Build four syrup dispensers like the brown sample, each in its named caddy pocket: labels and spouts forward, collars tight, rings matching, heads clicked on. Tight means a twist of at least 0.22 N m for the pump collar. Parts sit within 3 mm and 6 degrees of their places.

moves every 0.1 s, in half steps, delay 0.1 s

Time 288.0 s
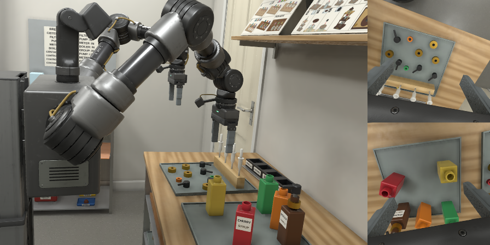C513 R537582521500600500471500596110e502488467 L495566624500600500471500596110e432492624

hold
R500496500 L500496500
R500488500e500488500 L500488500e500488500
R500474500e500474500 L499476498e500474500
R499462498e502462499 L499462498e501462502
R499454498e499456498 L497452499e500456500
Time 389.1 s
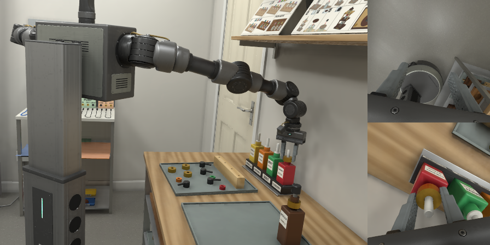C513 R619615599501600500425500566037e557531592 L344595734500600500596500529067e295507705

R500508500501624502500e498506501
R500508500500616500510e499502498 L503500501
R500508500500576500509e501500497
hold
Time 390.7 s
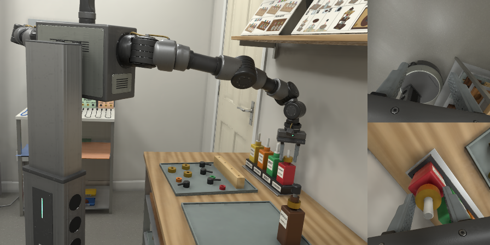C513 R619615599500600500400500507046e559525585 L344595734500600500596500528067e295507705

R500500500500376500500
R500500500500380500500e501500502
R500498500500378500500e499502503
R500500500500378500500e499504503
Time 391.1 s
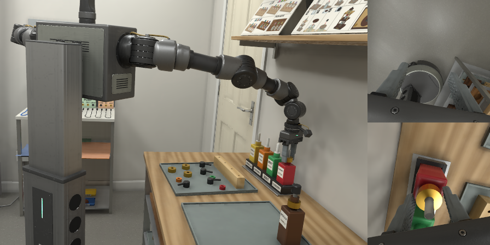C513 R619615599500600500432500427046e559524585 L344595734500600500596500529067e295507705

R500500500500376500500e500500500
R500500500500376500500e500498500
R500498500500378500500e501498502
R500500500500376500500e500498500
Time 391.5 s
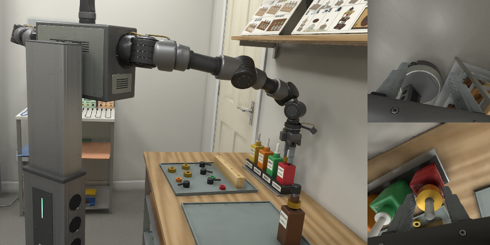C513 R619615599500600500502500400046e559525586 L344595734500600500596500528067e295507705

R500500500500376500500e497500499
R500500500500376500500e498502501
R500498500500378500500e501500502
R499500498500386500460e501498497
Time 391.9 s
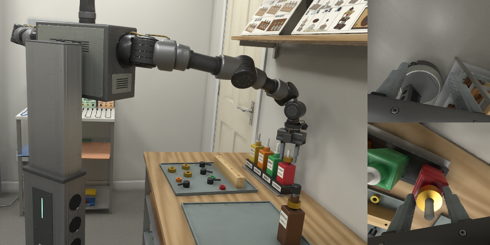C513 R620615599500600500585500447046e559525586 L344595734500600500596500529067e295507705

R499500498500426500460
R500500500500472500460
R500498500500496500460
hold
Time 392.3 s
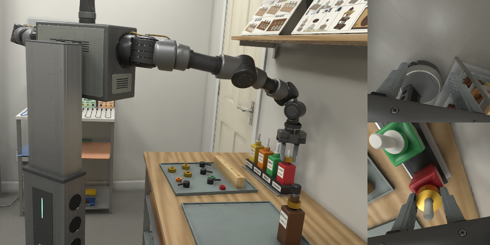C513 R619615599500600500600500499038e559524585 L344595734500600500596500529067e295507705

hold
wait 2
R499498498
hold
hold
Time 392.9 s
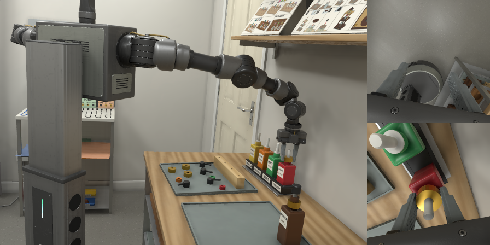C513 R620615599500600500600500499037e559524585 L344595734500600500596500529067e295507705

hold
R500498500500548500500
R500498500500598500500
R498500501500622500500
R499500498500622500500
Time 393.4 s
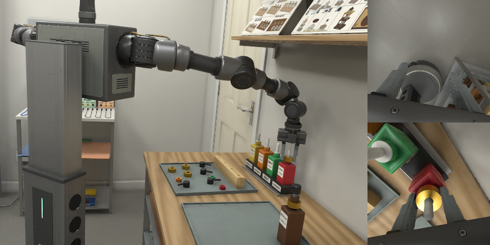C513 R620615599500600500597500477037e559526587 L344595734500600500596500529067e295507705

R499500498500622500500e490524520 L500500500
R498500501500620500500e494514515
R498500501500624500500e498506507
R498500501500624500500e499498498
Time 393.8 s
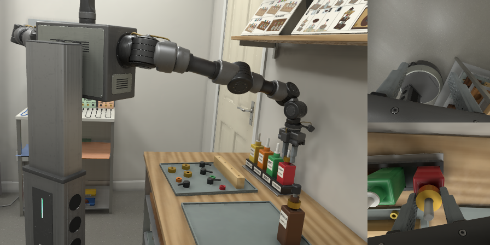C513 R620615599500600500534500406037e557531591 L344595734500600500596500529067e295507705

R500500500500622500500e502498499
R498498501500622500500e499498498
R498498501500624500500e500500500
R500498500500622500500e501496496
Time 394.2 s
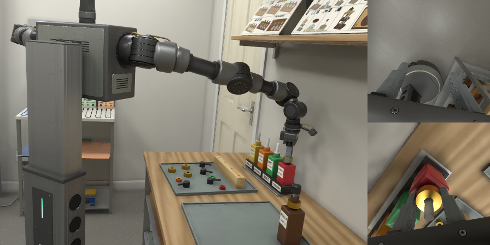C513 R619615599500600500449500414037e557531592 L344595734500600500596500528067e295507705

R500500500500622500500
R500500500502622499500e498504501
R498500501502624499500e502496495
R500498500500624500500e502494495
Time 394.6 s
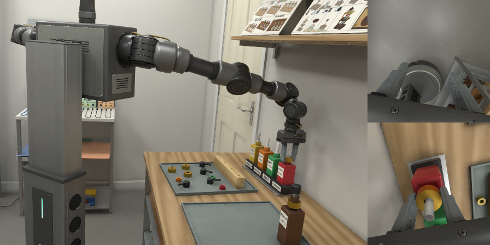C513 R619616599500600500401500484037e556532592 L344595734500600500596500529067e295507705

R500498500500624500500e501500502
R500500500500622500500e500500500
R500500500500624500500e499500498
R499498498500624500500e500500500
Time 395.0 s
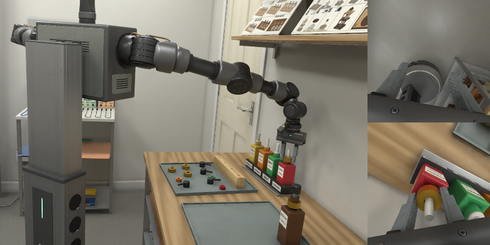C513 R619615599500600500418500558037e557531592 L344595734500600500596500528067e295507705

R499498498502624499500e501500497 L500500500
R499500498500616500510e499500498
R499500498500574500509
hold
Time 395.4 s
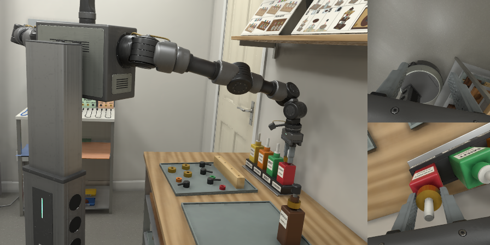C513 R619615599500600500493500600037e557531591 L344595734500600500596500529067e295507705

hold
R500498500500492500500
R500500500500452500500
R500500500500406500500e512474473
